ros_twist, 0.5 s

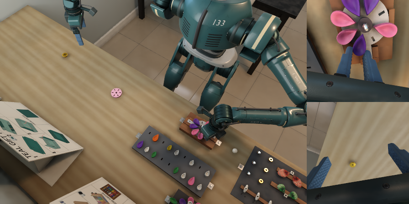R 360 -481 216, 1 0 -100, 76 65 1, 110. L 377 252 54, 0 0 -100, -92 39 0, 21. Base. Camera 806 255 962, -40 -29 -87, -59 81 1

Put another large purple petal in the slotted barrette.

right_twist: {linear: {x: 0.000, y: 0.000, z: 0.000}, angular: {x: 0.00, y: 0.00, z: 0.00}}
right_gripper: {position: 0.110}
left_twist: {linear: {x: 0.001, y: 0.001, z: -0.011}, angular: {x: 0.00, y: 0.00, z: 0.00}}
left_gripper: {position: 0.016}
cmd_vel: {linear: {x: 0.000, y: 0.000}, angular: {z: 0.000}}
